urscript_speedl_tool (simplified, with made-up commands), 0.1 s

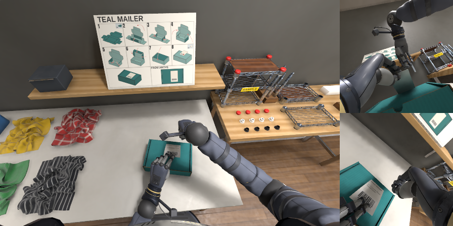R 58 564 322, 0 100 0, -10 0 99, 0, tips 14 42 124, 21 51 126, 4 51 125, -13 51 122, -28 53 109. L 8 600 241, 42 25 87, -2 96 -26, 0, tips 15 -42 124, 24 -52 125, 6 -52 125, -10 -43 56, -22 -42 51. Base. Head 0 50. Camera 737, 0 77 64, 100 0 0

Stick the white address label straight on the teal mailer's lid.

right: speedl(in_tool([0.085, 0.009, 0.084, 0.01, 0.00, 0.07]), a=5)
right: rq_move(254)
right: set_thumb([0.000, -0.010, 0.001])
right: set_index([0.000, 0.000, 0.000])
right: set_middle([0.000, 0.000, 0.000])
right: set_ring([0.000, 0.000, 0.000])
right: set_little([0.000, 0.000, 0.000])
left: speedl(in_tool([-0.007, 0.063, 0.001, -0.22, 0.02, -0.09]), a=5)
left: rq_move(255)
left: set_thumb([0.000, 0.000, 0.000])
left: set_index([0.000, 0.000, 0.000])
left: set_middle([0.000, 0.000, 0.000])
left: set_ring([0.000, 0.000, 0.000])
left: set_little([0.000, 0.000, 0.000])
set_base([0.000, 0.000, 0.00])
set_head([0.00, 0.00])
